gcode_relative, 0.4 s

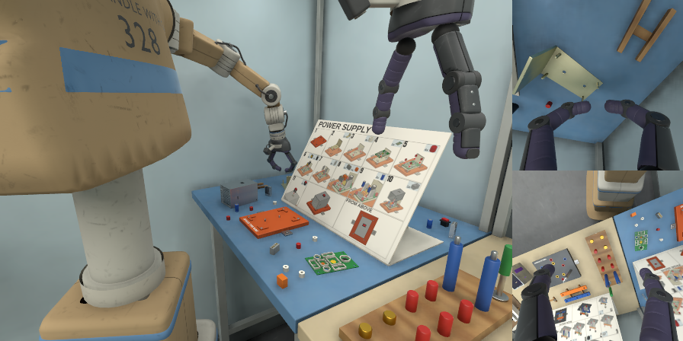R 393 -114 309, 0 0 -100, 0 100 0, 126, tips 0 -74 146, 0 74 147. L 361 629 55, 17 20 -97, -75 66 0, 18, tips 0 18 130, 0 -17 131. Base. Camera 212 -399 350, 4 96 -27, 100 -5 -3

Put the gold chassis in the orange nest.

T2 G91 G1 X-0.1 Y0.6 Z-28.9 A0.0 B-0.2 C0.0 S17.7
